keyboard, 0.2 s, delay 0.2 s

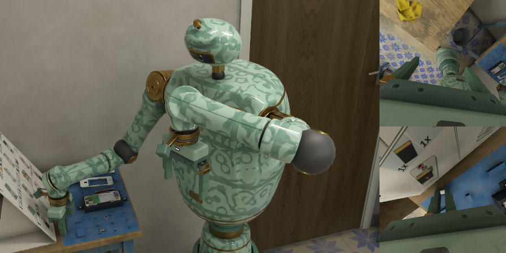R -441 1062 1301, 0 100 0, 12 0 99, 11. L -15 639 952, 0 100 0, -69 0 72, 110. Base. Camera 1074, 0 45 89, 100 1 0

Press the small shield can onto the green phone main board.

R> d1 r24 w7 q1 x2
